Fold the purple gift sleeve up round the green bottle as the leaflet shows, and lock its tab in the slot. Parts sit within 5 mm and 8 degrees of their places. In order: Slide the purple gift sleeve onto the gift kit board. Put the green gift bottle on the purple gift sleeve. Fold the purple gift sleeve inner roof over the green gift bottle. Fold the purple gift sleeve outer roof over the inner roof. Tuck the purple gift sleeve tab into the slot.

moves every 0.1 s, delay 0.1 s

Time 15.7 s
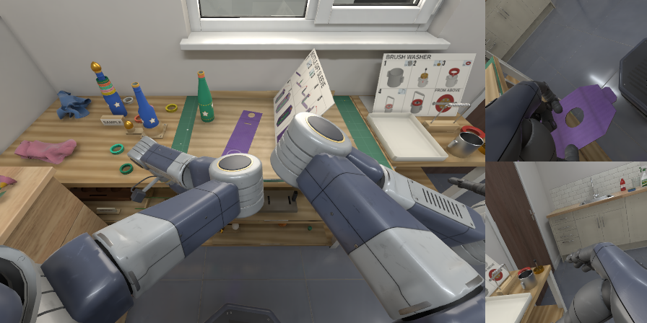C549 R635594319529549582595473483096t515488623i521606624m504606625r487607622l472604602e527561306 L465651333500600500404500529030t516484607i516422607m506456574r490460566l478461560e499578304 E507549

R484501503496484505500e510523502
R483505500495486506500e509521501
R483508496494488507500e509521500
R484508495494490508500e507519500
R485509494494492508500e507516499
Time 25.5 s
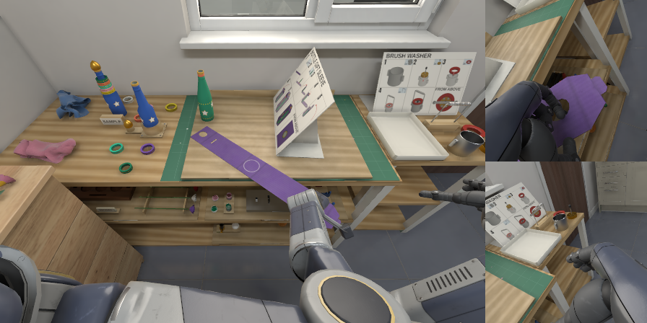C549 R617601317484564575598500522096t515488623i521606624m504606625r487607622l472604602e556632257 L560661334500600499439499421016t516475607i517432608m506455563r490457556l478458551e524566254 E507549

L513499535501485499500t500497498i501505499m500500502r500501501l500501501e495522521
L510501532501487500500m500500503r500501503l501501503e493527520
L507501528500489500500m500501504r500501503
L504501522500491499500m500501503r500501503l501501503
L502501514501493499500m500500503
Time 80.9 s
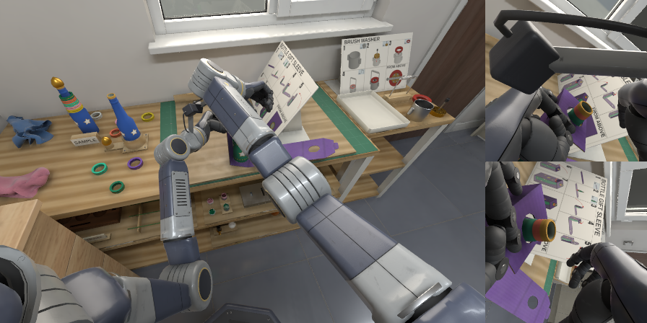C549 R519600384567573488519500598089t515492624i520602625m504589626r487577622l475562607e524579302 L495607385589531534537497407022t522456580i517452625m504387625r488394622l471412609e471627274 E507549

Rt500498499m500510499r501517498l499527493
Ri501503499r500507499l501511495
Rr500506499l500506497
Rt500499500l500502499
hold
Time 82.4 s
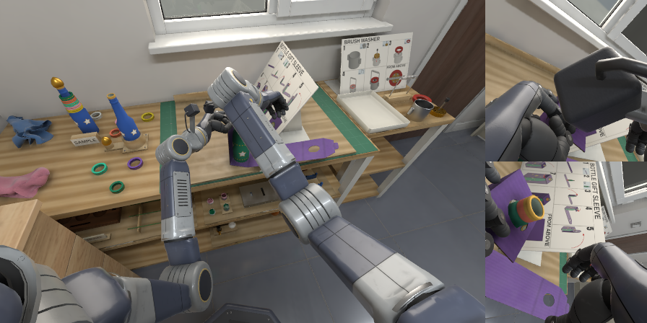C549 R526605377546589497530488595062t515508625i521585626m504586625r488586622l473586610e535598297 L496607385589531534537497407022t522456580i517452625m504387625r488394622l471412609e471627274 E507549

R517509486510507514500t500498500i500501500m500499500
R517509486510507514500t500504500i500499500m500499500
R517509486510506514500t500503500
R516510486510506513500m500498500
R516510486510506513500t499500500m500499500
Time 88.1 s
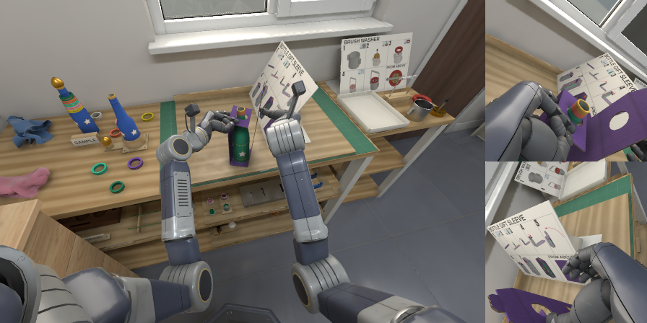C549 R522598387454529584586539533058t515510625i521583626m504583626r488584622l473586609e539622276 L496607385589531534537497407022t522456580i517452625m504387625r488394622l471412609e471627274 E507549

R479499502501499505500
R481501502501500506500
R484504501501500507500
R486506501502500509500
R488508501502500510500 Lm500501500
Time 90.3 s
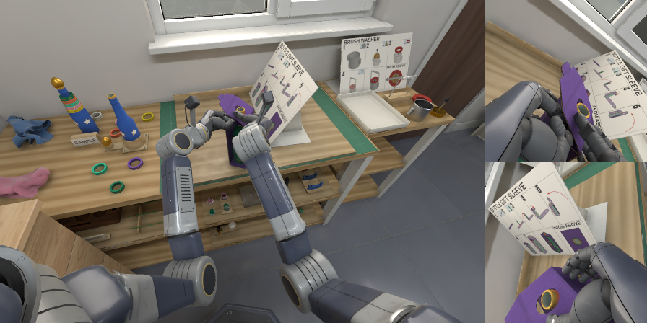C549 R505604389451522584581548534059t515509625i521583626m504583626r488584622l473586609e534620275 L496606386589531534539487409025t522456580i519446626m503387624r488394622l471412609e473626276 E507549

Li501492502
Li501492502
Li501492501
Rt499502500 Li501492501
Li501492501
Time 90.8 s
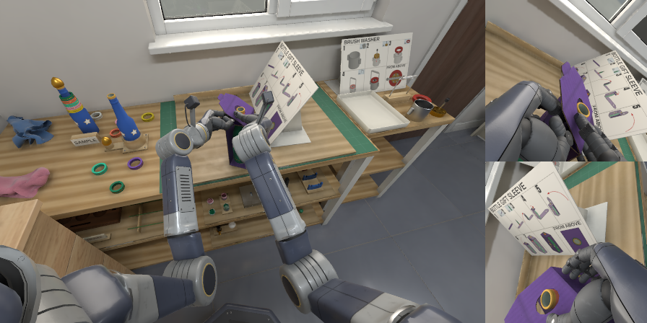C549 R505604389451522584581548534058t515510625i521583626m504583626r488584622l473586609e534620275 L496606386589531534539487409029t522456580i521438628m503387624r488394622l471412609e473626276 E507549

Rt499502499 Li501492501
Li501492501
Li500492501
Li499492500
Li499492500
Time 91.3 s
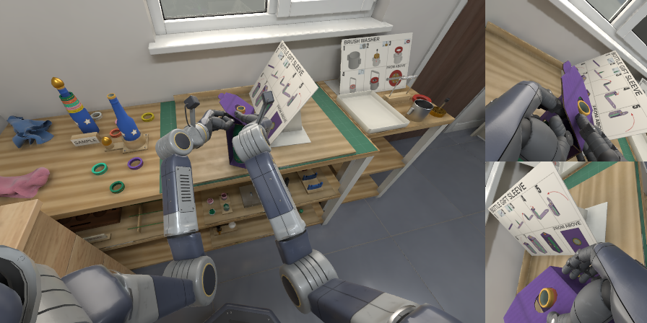C549 R505604389451522584581548534056t515512624i521583626m504583626r488584622l473586609e534620275 L496606386589531534539487409032t522456580i521432629m503386624r488394622l471412609e473626276 E507549

Li499492500
Rt498499500
Li501492500
Li502492500
Li503492500
hold
Rt498499501 Li502492500
Li501492500
Rt498498501 Li499492500
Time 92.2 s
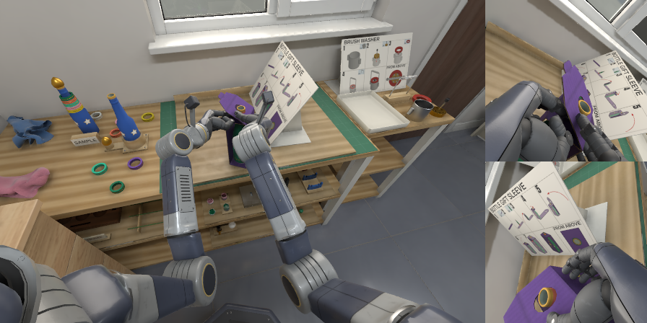C549 R505604389451522584581548534057t515511624i521583626m504583626r488584622l473586609e534620275 L496606386589531534539487409034t522456580i522429629m503386624r488394622l471412609e473626276 E507549

Li498492500m501500501
Rt498499500 Li497492500m501501501
Rt498499499 Li497492499
Li498492499
Li500492499m501502500r499500500
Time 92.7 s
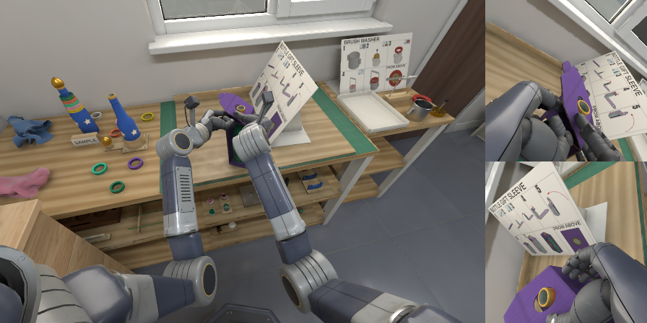C549 R505604389451522584581548534059t514509625i521583626m504583626r488584622l473586609e534620275 L496606386589531534539488409037t522456580i519422629m504386625r488393622l471412609e473626276 E507549

Li503492500m500503500l502504501
Rt499501500 Li505492500l504506502
Li507492499m500502500l505506501
Li505492499m500499500l504504501
Rt500501500 Li500492498r501500500l502498499
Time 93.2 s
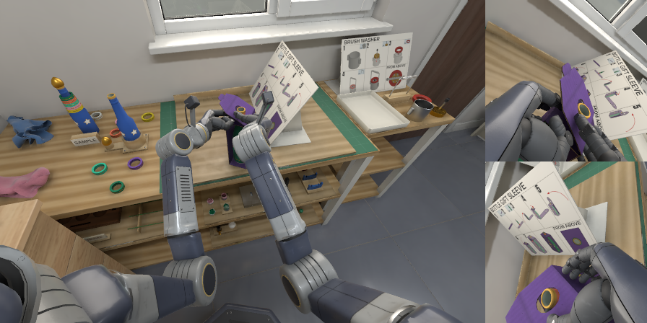C549 R505604389451522584581548534058t514510624i521583626m504583626r488584622l473586609e534620275 L496606386589531534539487409040t522456580i525414629m504389624r487393622l475417610e473626276 E507549

Li497489498m500498500l499493498
Li497489497l496490497
Li499487496l495493498
Li500490496l496500500
Li501487495l498504502
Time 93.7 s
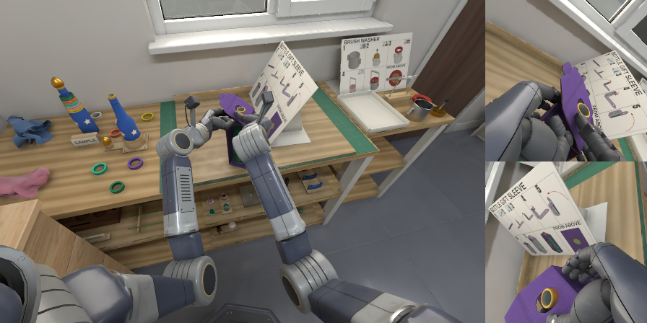C549 R505604389451522584581548534058t515510624i521583626m504583626r488584622l473586609e534620275 L496606386589531534539487409049t522456580i523397625m504387625r488393622l471407608e473626276 E507549

Rt499501500 Li501486494
Li501486493l500503501
Li501488493
Rt500502500 Li501489493l500501500
Li501488491
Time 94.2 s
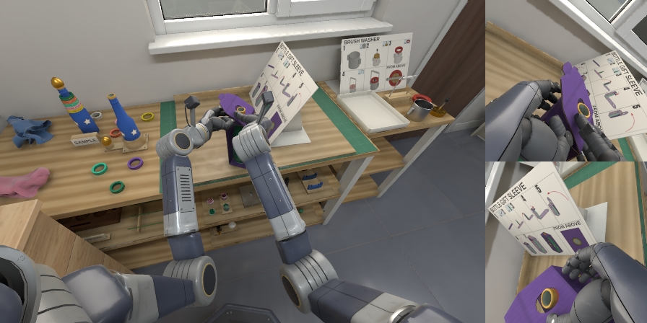C549 R505604389451522584581548534058t515510624i521583626m504583626r488584622l473586609e534620275 L496606386589531534539487409059t522456580i525377615m504387625r488393622l471412609e473626276 E507549

Li501489491
L500500498i501490491
Rt499501500 L500502498i501490490
R499500498500502499500 L500505498i501492491
R498500497500504498500 L500507497
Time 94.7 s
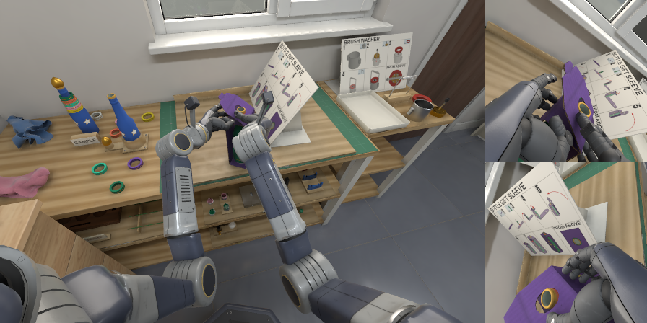C549 R505604389452522585581548534057t515511624i521583626m504583626r488584622l473586609e534620275 L496607385589531534539487409068t522456580i527360601m504387625r488393622l471412609e473626275 E507549

R497501497499507495500 L500508497
R496502496498509493500 L500510496
R495502496497508490500t498500500 L500510496
R495504498497506488500 L500508497l499501500
R496504499497503488500t498499500 L501507497l496501500
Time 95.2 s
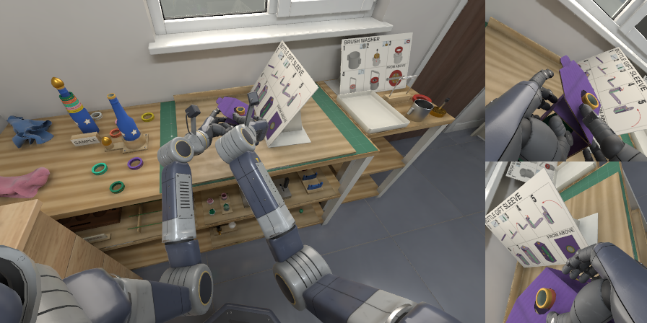C549 R504606388467531589590537521056t516512624i521583626m504583626r488584622l473586609e529617278 L496612384589531534539487409070t522456580i527357596m504387624r488393622l471412609e471628272 E507549

R498505500497501490500 L501505497l496500500
R498504500498501494500 L501502498l496501500
R499503499499500497500t498499500 Ll499501500
Ll502500500
Lm499501500l504500501
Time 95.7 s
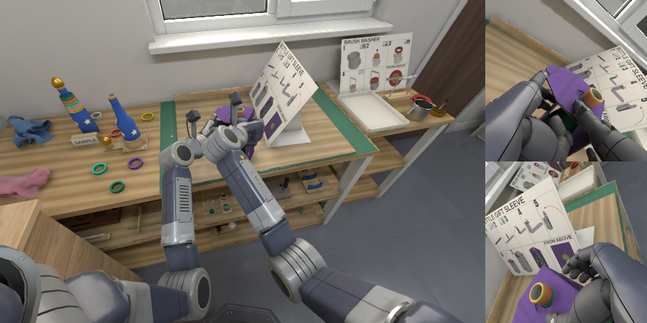C549 R503608388473538588595526518057t517511625i521583626m504583626r488584622l473586609e528615279 L496614384589531534539487409070t522456580i527357596m504386624r488393622l466413609e470629271 E507549

Rt496499499 Lm499502500
Ll502502501
Rt495499499 Lm500502501l499503501
Ll497503501
Rt495498500 Lm501501501l495497499
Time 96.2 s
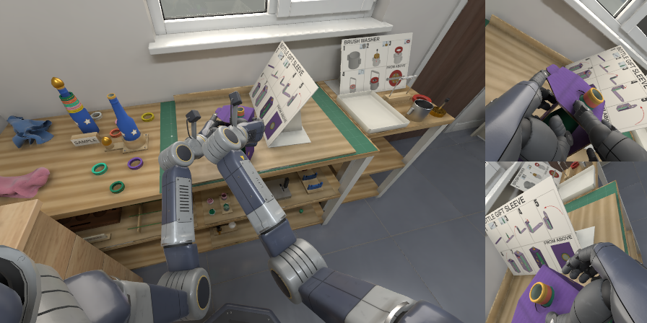C549 R503608388473538588595526518057t517511624i521583626m504583626r488584622l473586609e528615279 L496614384589531534539487409069t522456580i527357596m503387624r488393622l469413610e470629271 E507549

Rt494498500 L502499499m502500501l494495498
Ll495495498
Lm502500500l500494498
Rt494500500 Lm501500499l505496499
Lm500501498l506498500
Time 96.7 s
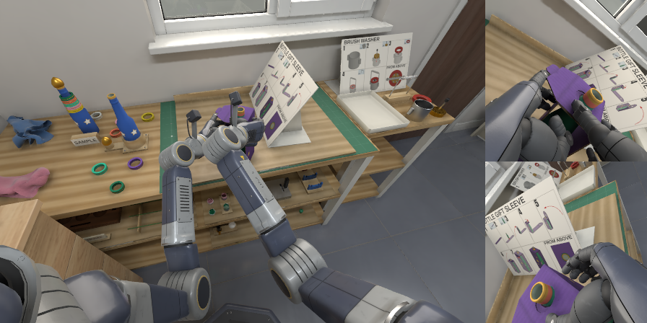C549 R503608388473538588595526518059t516509624i521583626m504583626r488584622l473586609e528615279 L496614384589531534539487409070t522456580i527357596m505386625r488393622l464410609e470629271 E507549

Rt497501500i500501500r500496500l500496500 L500499500m499502498l504502501
R499501499t499506500i500498500m500498500 L496499500501502500500m498503499r499500500l502502501
Rt499510499i500496499m500497499 L491500501502505500500m498501501
R499501499 L483500503503507500500m499499501l501501500
R499500499t499509499i500496499m500497499 L478499505504509501500m500499501l500499500
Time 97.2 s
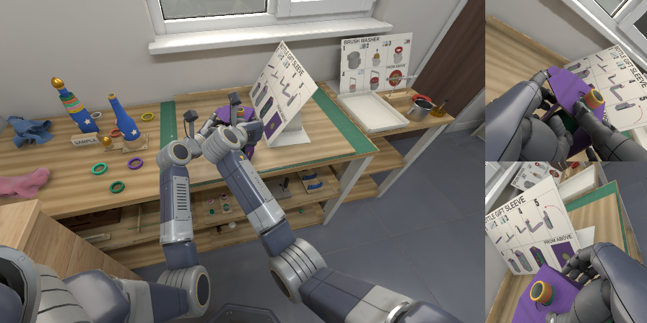C549 R502608388473538588595526518052t517514624i521580625m504581625r488580622l473582609e528615279 L493614384590530530535489407069t522456580i527357596m503388623r487393622l470411609e469628274 E507549

Ri500497500m500497500r500495500l500495500 L474497507504509502500m501499501
Rt498506500r500494500 L472494509504508504500l499496499e496489528
R500500499i500497500m500497500r500494500l500495500 L472490512504505508500l500498499
R500500499t497503500r500499500 L475487514502503511500l500499500
Rt497502500r500499500l500498500 L482484516499502514500l500502501
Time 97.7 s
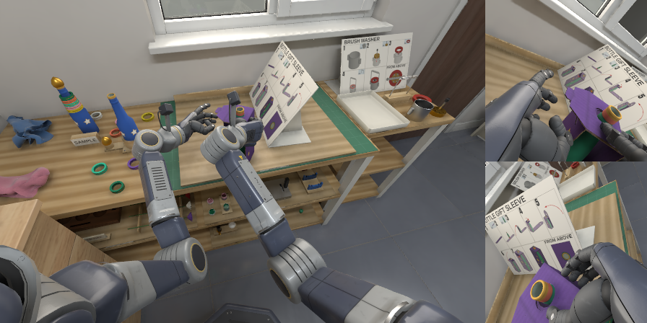C549 R502608388473538588595526518045t518517624i521577625m504578625r488576622l473576609e528615279 L479611389591537520522498402070t522456580i527357596m504387625r487393622l470410609e466622289 E507549

Rl500498500 L489482518498500516500l500502501
Rt497501500 L497483517497500516500
L502486513497500515500l500499500
L503489509498499511500
Rt497499500i500502501m500502501r500504500l500508500 L503493505499499507500
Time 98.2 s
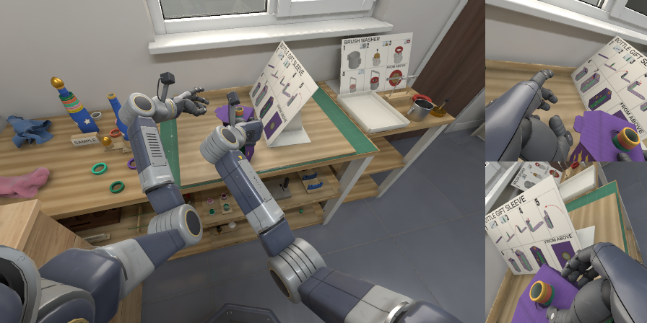C549 R502608388473538588595526518045t518517624i521577625m504577625r488576622l472574609e528615279 L474604398578561517521500402070t522456580i527357596m504387625r487393622l470412609e464612301 E507549

Ll500498500
Rt497498500
Rm500499500r499500500l500501500 Ll500499500
Rt496497500i500501500m500500499r500501500 Ll500502500
Rt495497500 Li494517517m500537496r501534498l503525500
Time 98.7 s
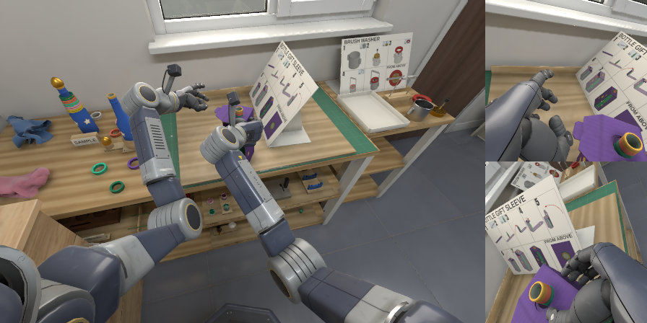C549 R502608388473538588595526518049t518515625i521579626m504579625r487579622l472582609e528615279 L475603399575564517521500402070t522456580i527357596m504387625r487393622l470411609e464612302 E507549

Li489548530m501568466r502564471l507548481
Rt495499499l500501500 Li490580528m502561450r503559444l506546456
Rt494499499 Li497574512l511521453
Li500545500r501504474l502500474
Rt494500500 Li500516497m500501495l500499493
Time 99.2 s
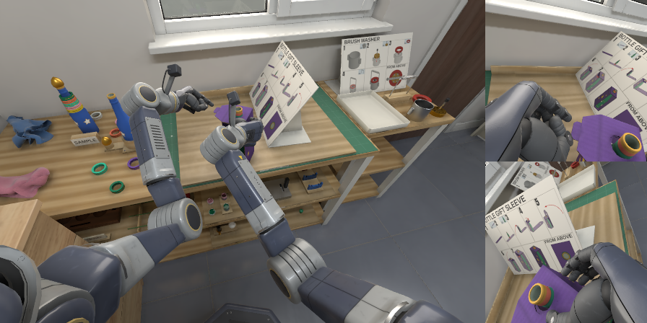C549 R502608388473538588595526518052t517512624i521580626m504579625r488580622l472582609e528615279 L475603399575564517522500402000t522456580i517445627m506456576r490460568l478462563e464612302 E507549

Rt494501500 Li500507498m500500498r500500498l500499497
Lr500500499
Rt494502500
Rt497506500i500496500m500497501r500496500l500496500
Rt499505499i500497499m499500500
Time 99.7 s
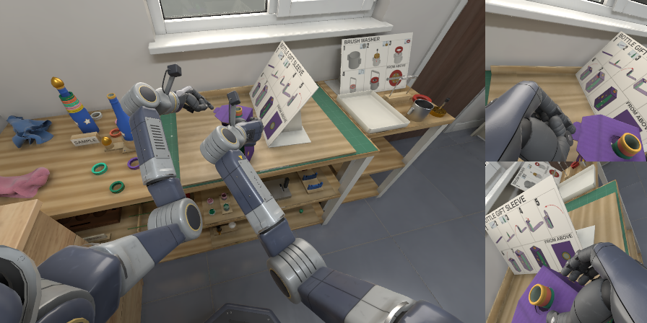C549 R502608388473538588595526518050t516514625i521579626m504579625r488580622l472582609e528615279 L475603399575564517521500402000t522456580i517452625m506456574r490460566l478461560e464612302 E507549

Rt499509499i500495499m500498500
Rt498509499i500495499m500497499
R502501499t498507500i500496500m500497500r500495500l500495500
R503501498t498506499
R503500498t497506499i500496500m500497500r500495500l500495500
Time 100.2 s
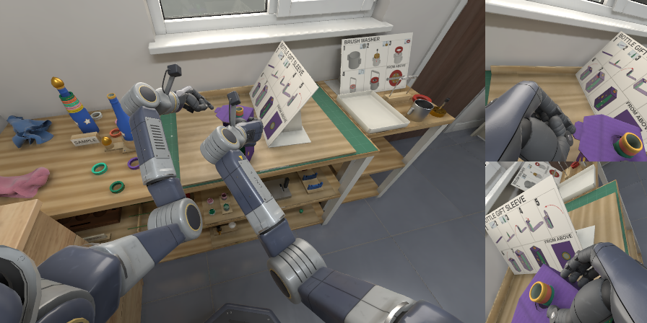C549 R502608388473538588595526518041t519519624i521574625m504576625r488574622l472575609e528615279 L475603399575564517521500402000t522456580i517452625m506456574r490460566l478461560e464612302 E507549

R503500498r500499500l500496500
R503500497t497503500r500499500
Rr500499500
Rt497501500m500499500l500498500
hold
Rm500499500
Rr500499500
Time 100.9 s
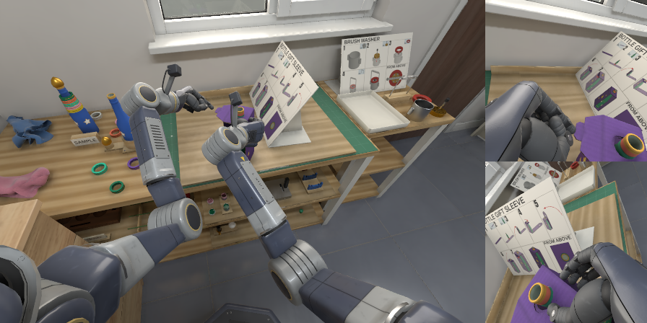C549 R503607387473538588595526518037t519520624i521572625m504573625r488571622l472570609e528616278 L475603399575564517521500402000t522456580i517452625m506456574r490460566l478461560e464612302 E507549

Rt496501500
Rt498496500i500502500m500501500r500502500l500504500
Rt496494500i500503500
Rt496493500
Ri500501500l501503500
Rt497499500i500499500
Rt498503500
Rt498505500
Rt498505500
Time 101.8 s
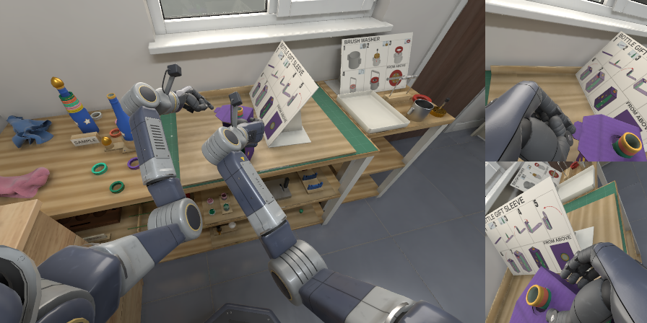C549 R503608387473538588595526518044t518515625i521574625m504574625r488573622l473575609e528616278 L475603399575564517521500402000t522456580i517452625m506456574r490460566l478461560e464612302 E507549

Rt498505500
Rt498505500
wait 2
Rt497501499
R502501499t497499499
Rt497498499
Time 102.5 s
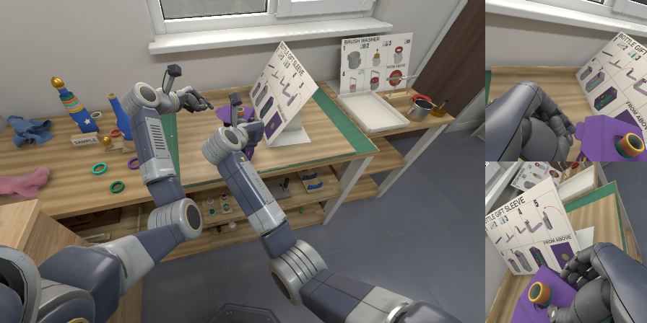C549 R503608387472538588595526518040t518519624i521574625m504574625r488573622l473575609e528616278 L475603399575564517521500402000t522456580i517452625m506456574r490460566l478461560e464612302 E507549

R502501499t497497499
R503500499t497497500
R503500498t497499500
Rt497503501
Rt497502501
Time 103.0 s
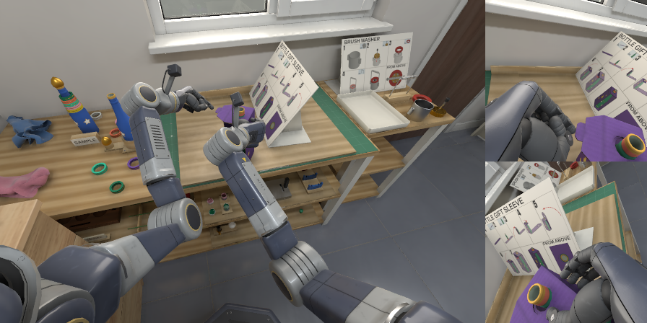C549 R504608387473538588595526518042t518517624i521574625m504574625r488573622l473575609e529616278 L475603399575564517521500402000t522456580i517452625m506456574r490460566l478461560e464612302 E507549

R501500499t497502501
Rt497503500
Rt497504500
Rt498505499
L502499500500500501500
Rt497502499 L506500501499500504500
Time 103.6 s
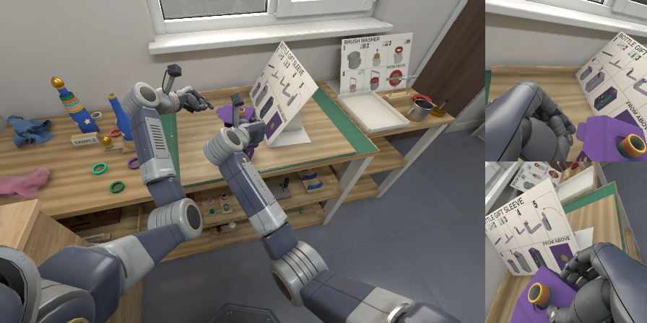C549 R504608387472538588595526518039t519520625i521574625m504574625r488573622l473575609e529617278 L475603399575564517522500402000t522456580i517452625m506456574r490460566l478461560e464612302 E507549

Rt497500499 L510501502499500506500
Rt497498499 L511501502499500507500
Rt497498499 L510502502499500506500
R501500499t497498500 L509506500499500504500
L508511497499500503500
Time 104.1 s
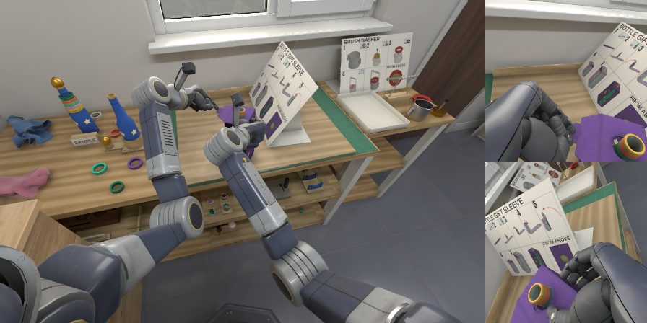C549 R504608387473538588595526518042t518517624i521574625m504574625r488573622l473575609e529616278 L480605401568572515521501402000t522456580i517452625m506456574r490460566l478461560e466611303 E507549

Rt497501501 L509515495499500503500
Rt497502501 L510516495
L511515496500500502500
L510514496499500502500
L508513497499500502500
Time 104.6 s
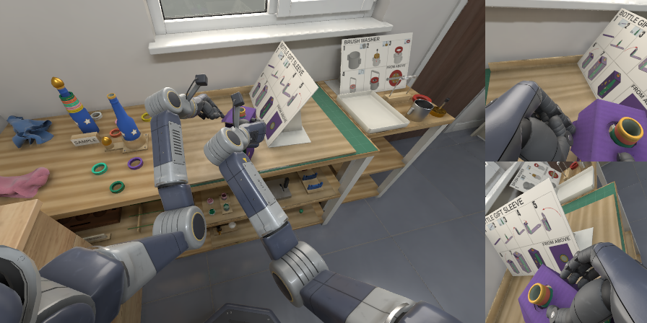C549 R504608387473538588595526518041t519518625i521574625m504574625r488573622l473575609e529617278 L484613399564575514521500402000t522456580i517452625m506456574r490460566l478461560e467614299 E507549

L505512498500500502500
Rt497500500 L504510498
Rt497500499 L503510498
L501508499500500499500
Rt497499499 L501505499501500497500
